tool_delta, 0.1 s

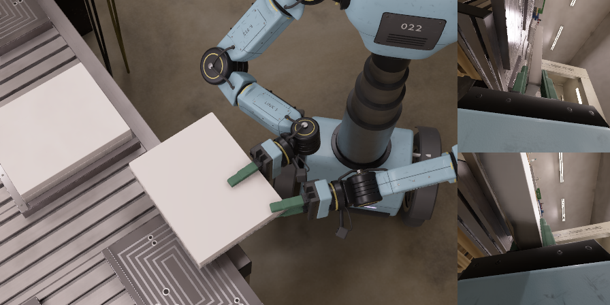R -3 1481 659, -82 2 -58, -3 -100 0, 25. L 90 1478 594, -97 3 -23, -3 -100 0, 25. Camera 1568, -1 89 45, 100 1 0

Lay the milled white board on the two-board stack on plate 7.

R448517501496500500475 L456513516497501499475
